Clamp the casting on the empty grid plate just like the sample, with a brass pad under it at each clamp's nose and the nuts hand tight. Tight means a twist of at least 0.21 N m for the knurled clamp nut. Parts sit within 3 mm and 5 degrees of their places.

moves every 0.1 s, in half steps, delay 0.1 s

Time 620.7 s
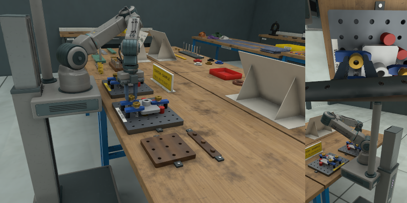C523 R478597484500600500589500547030e469510568

R500502500500464500512e498492497
R500502500500428500500
R500502500500402500500
R500500500500392500500e484456479
R500500500499388498500
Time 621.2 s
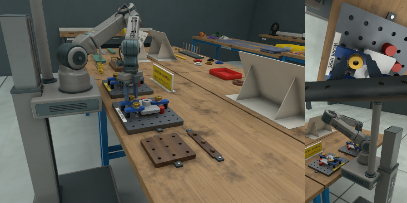C523 R479597484500600500561500579042e468506566

R500500500499386498500
R497498499500386500500e477452472
R500498500500386500500
R500500500499386498500
R500500500499386498500e474450462
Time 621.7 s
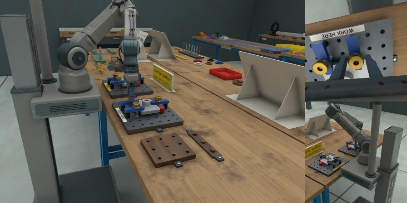C523 R479597484500600500463500593042e462493558

R500500500500386500500
R500500500498386501500
R500498500499386498500
R500498500499386498500e470456448
R500500500500386500500
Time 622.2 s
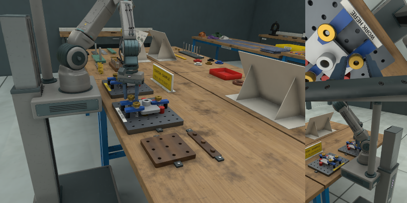C523 R479597484500600500401500514042e454480546

R500500500498386501500
R499498498500386500500
R500498500500386500500e473472449
R500500500499386498500
R500500500499386498500
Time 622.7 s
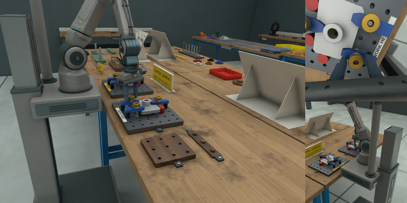C523 R479597484500600500438500421042e447470531

R499500498500388500500e482484460
R500500500500386500500
R501500502500386500500
R500498500499386498500
R500498500499386498500
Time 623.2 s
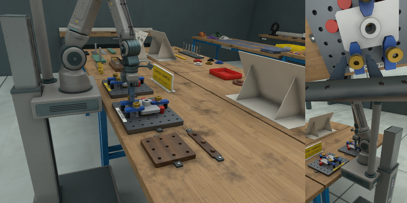C523 R479597484500600500537500407042e442466519

R500500500497386499500e492494477
R500500500498388501500
R500500500500390500500
R499500498500398500500
R499500498499420498460
